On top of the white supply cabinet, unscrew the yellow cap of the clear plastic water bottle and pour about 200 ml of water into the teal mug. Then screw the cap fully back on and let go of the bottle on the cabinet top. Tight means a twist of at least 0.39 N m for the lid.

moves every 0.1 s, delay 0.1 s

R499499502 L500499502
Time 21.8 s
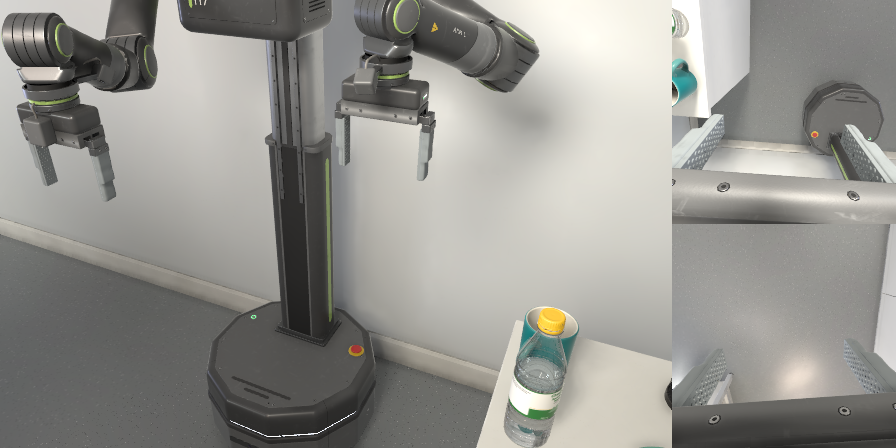C531 R402598437500600500590500456110e404568507 L516590435500600500410500544110e567560481

R500502502 L500501502
R500508502e499506498 L499508502e497512499
R500516502e499515498 L499516502e497520498
R499522502e499520498 L500522501e497525499
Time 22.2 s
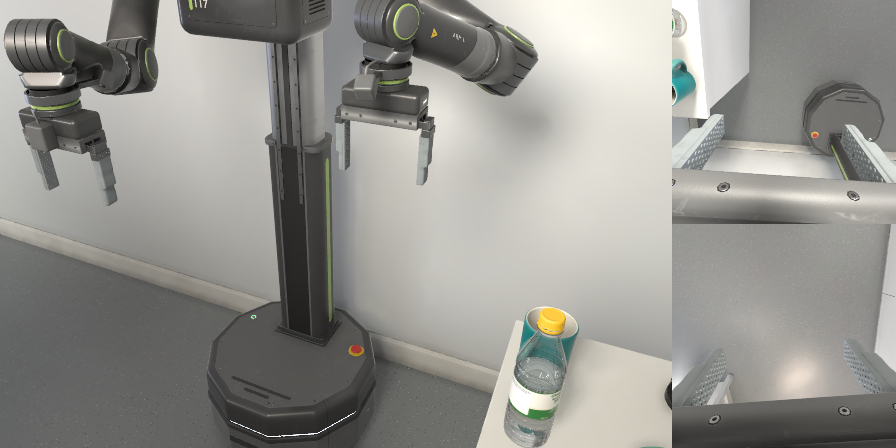C531 R403602437500600500590500456110e404572507 L516594436500600500410500544110e567565482

R499525501e499520499 L500525501e496527500
R499523502e499519499 L499523502e497526500
R500520502e499518499 L500519502e497523499
R500518502e499517498 L500517502e498521499
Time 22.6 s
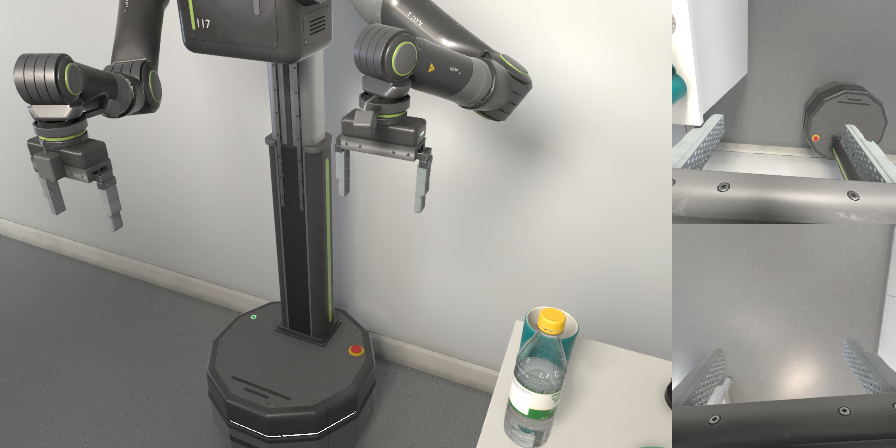C531 R402613437500600500590500456110e404582507 L516605435500600500410500544110e566575482

R500516502e499517498 L500516502e498520498
R499511502e498514497 L500511501e499516496
hold
hold
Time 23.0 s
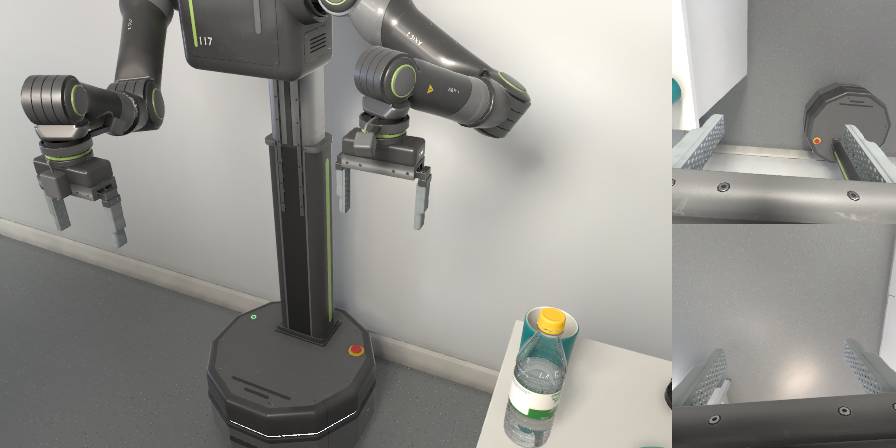C531 R402618437500600500590500456110e404588506 L516610435500600500410500544110e567580481

R500498502
hold
hold
R499499501500502500460 L502500499498498499500
